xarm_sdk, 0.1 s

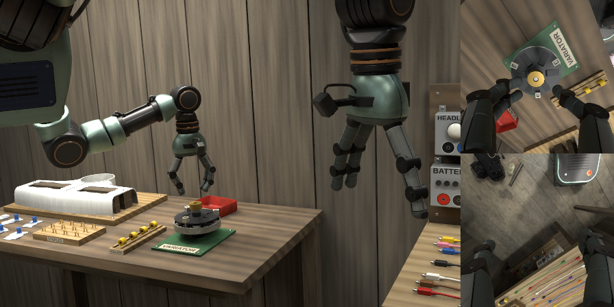R 447 -431 1121, 0 0 -100, 0 100 0, 126, tips 0 -75 146, 12 74 147, -12 74 147. L 462 364 944, 0 0 -100, -100 -2 0, 46, tips 0 32 146, 12 -30 147, -12 -30 147. Base. Camera 28 -981 1323, 37 91 -21, 92 -39 -7
right.set_servo_cartesian([446.7, -430.6, 1121.3, 179.9, -0.1, -180.0])
right.set_gripper_position(850)
right.move_thumb(0.0, -74.9, 145.6)
right.move_index(11.5, 73.6, 146.7)
right.move_middle(-11.5, 73.6, 146.7)
left.set_servo_cartesian([461.5, 363.6, 943.5, -179.9, 0.0, -89.1])
left.set_gripper_position(307)
left.move_thumb(0.0, 32.3, 145.9)
left.move_index(11.5, -30.4, 146.8)
left.move_middle(-11.5, -30.4, 146.8)
base.move(0.0, 0.0, 0.0)

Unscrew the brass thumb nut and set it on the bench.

right.set_servo_cartesian([447.3, -431.1, 1120.8, 179.9, 0.0, -180.0])
left.set_servo_cartesian([460.7, 364.3, 934.7, -180.1, 0.1, -89.2])
left.set_gripper_position(310)
left.move_thumb(0.0, 32.6, 146.0)
left.move_index(11.5, -30.8, 146.9)
left.move_middle(-11.5, -30.8, 146.9)
